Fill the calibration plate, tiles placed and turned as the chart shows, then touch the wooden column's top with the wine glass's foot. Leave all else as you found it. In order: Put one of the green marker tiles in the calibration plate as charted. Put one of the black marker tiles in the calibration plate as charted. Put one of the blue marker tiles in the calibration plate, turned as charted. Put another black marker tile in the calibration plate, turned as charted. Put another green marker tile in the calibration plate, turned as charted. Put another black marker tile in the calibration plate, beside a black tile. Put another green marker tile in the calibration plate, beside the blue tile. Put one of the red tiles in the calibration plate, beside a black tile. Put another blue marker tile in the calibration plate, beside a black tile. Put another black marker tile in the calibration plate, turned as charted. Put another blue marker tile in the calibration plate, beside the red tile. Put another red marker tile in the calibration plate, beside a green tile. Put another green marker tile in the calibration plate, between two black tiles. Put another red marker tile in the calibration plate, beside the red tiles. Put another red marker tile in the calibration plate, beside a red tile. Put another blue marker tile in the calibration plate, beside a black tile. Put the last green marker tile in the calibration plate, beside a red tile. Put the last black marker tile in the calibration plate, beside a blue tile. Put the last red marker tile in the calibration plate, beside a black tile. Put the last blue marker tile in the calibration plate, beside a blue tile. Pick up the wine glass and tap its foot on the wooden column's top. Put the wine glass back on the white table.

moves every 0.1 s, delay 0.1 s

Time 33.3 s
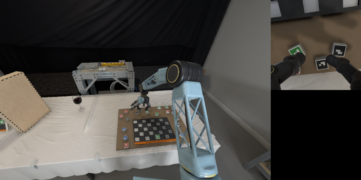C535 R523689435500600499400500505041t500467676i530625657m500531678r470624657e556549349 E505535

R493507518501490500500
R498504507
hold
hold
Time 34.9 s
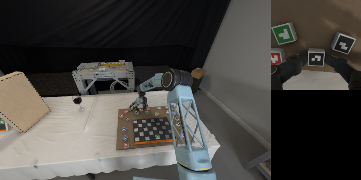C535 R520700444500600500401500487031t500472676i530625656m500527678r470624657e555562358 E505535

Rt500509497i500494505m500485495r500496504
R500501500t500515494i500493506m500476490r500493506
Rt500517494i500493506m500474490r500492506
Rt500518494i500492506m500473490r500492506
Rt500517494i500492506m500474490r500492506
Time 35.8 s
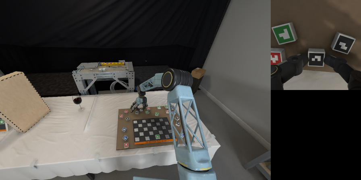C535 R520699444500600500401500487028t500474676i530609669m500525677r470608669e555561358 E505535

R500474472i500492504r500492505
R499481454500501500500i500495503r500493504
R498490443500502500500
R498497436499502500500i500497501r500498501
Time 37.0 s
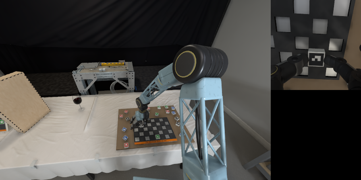C535 R517689381500600500400500492028t500474676i530594676m500525677r470595676e552526322 E505535

R499504473
R500503486
hold
hold
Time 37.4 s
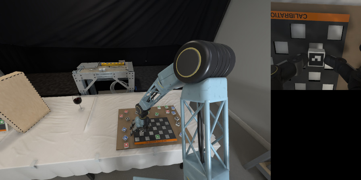C535 R517691372500600500400500493028t500474676i530594676m500525677r470595676e550524320 E505535

hold
hold
R500507499
R500514498500499501500
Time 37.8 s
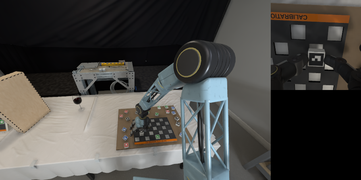C535 R517691372500600500400500493028t500474676i530594676m500525677r470595676e550525320 E505535

R500515498
R501511499
R500507500
R500507500
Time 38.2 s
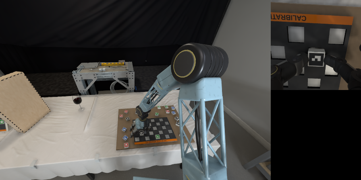C535 R517696371500600499400499492028t500474676i530594676m500525677r470595676e550527324 E505535

hold
hold
hold
R500500500
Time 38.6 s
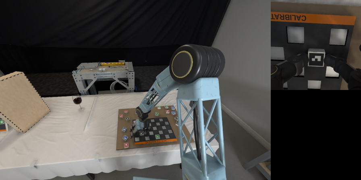C535 R517697371500600500400500492027t500474675i530594676m500525677r470595676e549528325 E505535

hold
hold
hold
Rt500510497m500484495
Rt500502499m500497499
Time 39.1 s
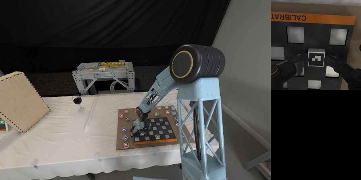C535 R517697371500600500400500492028t500474675i530594676m500525677r470595676e549528325 E505535

Rt500499500m500501500
hold
Rt500499500
Rt500499500m500500499
Rt500497500m500501500
Rm500502500
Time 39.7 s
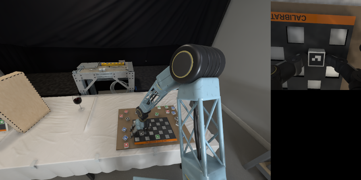C535 R517697371500600500400500492032t500472676i530594676m500528678r470595676e550528325 E505535

R500497500t500496500m500502500
R500489500t500494500i500511494m500503500r500511494
R495481499500497500500t500496500i500517491r500517491
R483477496501489500500i500517491r500517490
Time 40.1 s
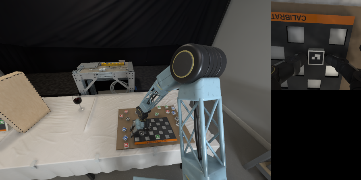C535 R517696371500600499400500492038t500468676i530596675m500530678r470597675e550527323 E505535

R468481492500479500500i500515490r500515490
R453488488500469500500i500514490r500513490
R444496486500463500500i500511491r500510492
R439504484500460500500r500507495
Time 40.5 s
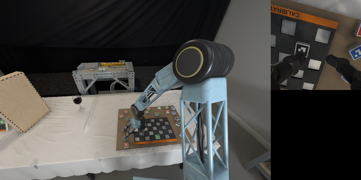C535 R506688369500600500406500466042t500466676i530618663m500531678r470618662e549524319 E505535

R445508486500463500500
R459510490500472500500
R476508494500483501500
R489504497
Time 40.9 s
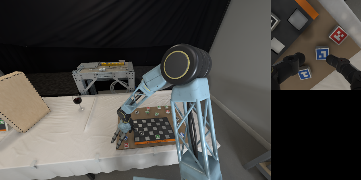C535 R485691363501600500433501426042t500466676i530624657m500531678r470625657e541529325 E505535

hold
hold
hold
R501500500500500500500
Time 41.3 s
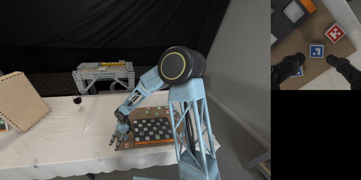C535 R481692363500600500438500422042t500466676i530624657m500531678r470625657e540530326 E505535

hold
R502501500
hold
hold
hold
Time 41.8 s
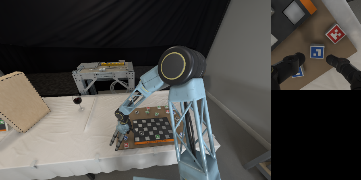C535 R482692363500600500438500422042t500466676i530624657m500531678r470625657e540530326 E505535

R500508499500499500500
R499516498500498500500
R499520499
R500516500t500501500m500499500
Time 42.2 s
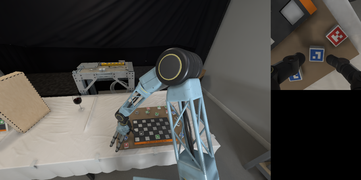C535 R482696362500600500439500420042t500466676i530624657m500531678r470625657e539531328 E505535

R501511500t500504500m500496500
R500507499
Rt500504500m500496500
Rt500504500m500496500
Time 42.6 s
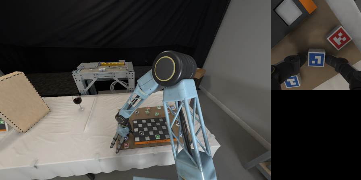C535 R482700362500600500439500420035t500469676i530624657m500528678r470625657e537534331 E505535

Rt500504500m500496500
Rt500504500m500499500
Rt500505499i500498502m500492498r500498501
Rt500511496i500493506m500482493r500495504
Rt500516494i500493506m500473489r500493506
R500495500i500492506m500475490r500492506
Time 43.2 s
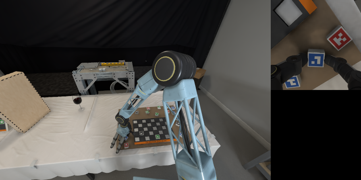C535 R482700362500600500439500420029t500473676i530622659m500525678r470622659e536534331 E505535

R500485500t500516494i500492506m500474490r500492506
R503477503500505500500i500492506r500492506
R507473507500514500500i500492505r500492505
R513478512500526500500i500492505r500492505
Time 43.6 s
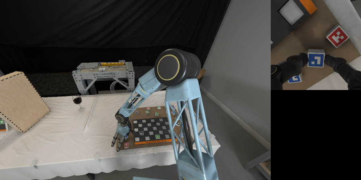C535 R482695362500600500438500422028t500474675i530612667m500525677r470613666e539531328 E505535

R518486517500537500500i500492505r500492505
R521495519500543500500i500492505r500492505
R521499521499545500500i500493504r500492504
R522500521500545500500
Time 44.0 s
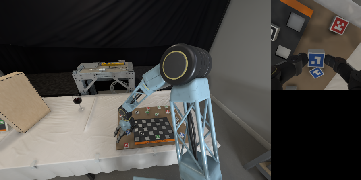C535 R489689368500600500410500457028t500474675i530602673m500525677r470603673e541527323 E505535

R522499521500545500500
R522500520500545500500r500497501
R522500520500545500500
R522500521500545500500
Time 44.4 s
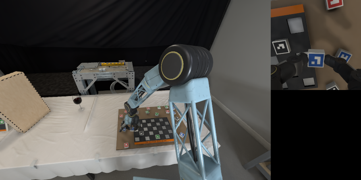C535 R497689377499600500402499519028t500474675i530598675m500525677r470597675e540527322 E505535

R521499521500544499500
R522499520500544499500
R522500520501545500500
R521501519501543500500
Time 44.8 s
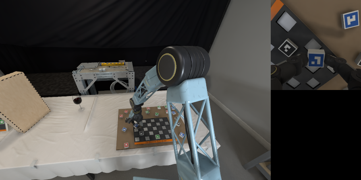C535 R506689385500600500432500573028t500474675i530598675m500525677r470595676e537528322 E505535

R519503517500538500500
R515504514500531500500
R512504511501523500500
R507502506501514500500
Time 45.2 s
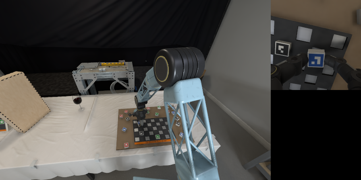C535 R514690392499600500480500598028t500474675i530598675m500525677r470595676e535529324 E505535

R503501503
hold
hold
hold
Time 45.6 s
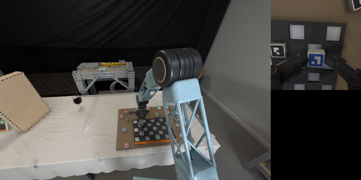C535 R516691393499600501492499600028t500474675i530598675m500525677r470595676e534530325 E505535

R500500499500500500500
R500501499
R499508498
R499515498500500499500
R499516498
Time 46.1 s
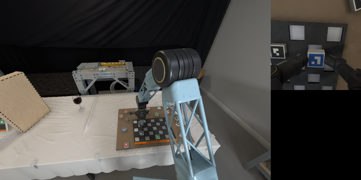C535 R515693393499600501492499600028t500474675i530598675m500525677r470595676e534530326 E505535

R500511499
R501506500
R501505500
R500503500
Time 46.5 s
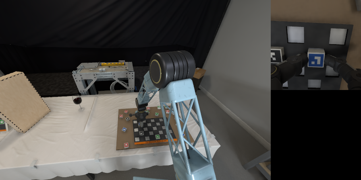C535 R515697393500600501492499600028t500474675i530598675m500525677r470595676e532533328 E505535

hold
R500501500
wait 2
Rt500508498m500486496
Rt500499500m500499500
Rm500501500
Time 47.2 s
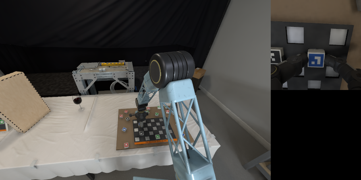C535 R515697393500600501492499600028t500474675i530598675m500525677r470595676e532533329 E505535

Rt500499500
Rt500499500
Rm500500499
R500496499t500496500m500502500
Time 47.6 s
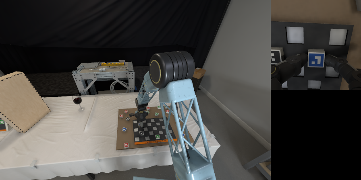C535 R515697393500600501492499600032t500472675i530598675m500527678r470595676e532533329 E505535

R500487499t500495500m500503500
R499479508500501500500m500503500
R496476523500503500500i500512493r500513493
R493482542500506500500i500516490r500517491
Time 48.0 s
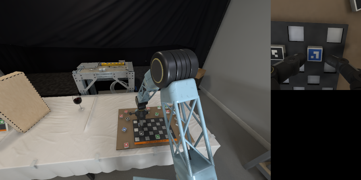C535 R515691396500600501494499600039t500468675i530601674m500530677r470598675e533531326 E505535

R490489558500509500500t500499501i500516490r500517490
R488498567499511500500i500514490m500501501r500515490
R487505571499511500500i500511491r500513490
R489510561500509500500
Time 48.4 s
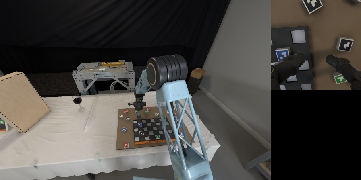C535 R511688418500600500506500600041t500467676i530619662m500531678r470617663e530538334 E505535

R493510544501507500500i500504496r500505496
R496507524i500505496r500503498
R498503510i500503497
Ri500504496
